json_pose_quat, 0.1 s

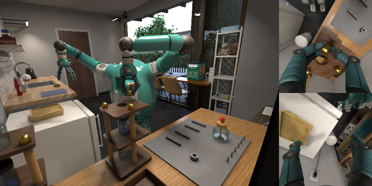R 249 -421 1158, 0 -1 -100, 0 100 -1, 126, tips 0 -75 146, 12 74 147, -12 74 147. L 405 154 1122, 0 0 -100, 5 100 0, 16, tips 0 19 145, 12 -13 146, -12 -15 146. Base. Camera 1029 420 1315, -91 -31 -28, -31 95 -5
{"right": {"position": [0.249, -0.421, 1.158], "rotation": [0.000, 0.001, 1.000, -0.003], "gripper": 0.126, "thumb": [0.000, -0.075, 0.146], "index": [0.012, 0.074, 0.147], "middle": [-0.012, 0.074, 0.147]}, "left": {"position": [0.405, 0.154, 1.122], "rotation": [0.001, 0.027, 1.000, 0.000], "gripper": 0.016, "thumb": [0.000, 0.019, 0.145], "index": [0.012, -0.013, 0.146], "middle": [-0.012, -0.015, 0.146]}, "base": [0.000, 0.000, 0.000]}

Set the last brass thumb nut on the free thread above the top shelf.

{"right": {"position": [0.249, -0.421, 1.157]}, "left": {"position": [0.399, 0.153, 1.116], "rotation": [0.000, 0.027, 1.000, 0.000], "gripper": 0.001, "thumb": [0.000, -0.003, 0.136], "index": [0.012, 0.004, 0.139], "middle": [-0.012, 0.002, 0.139]}}
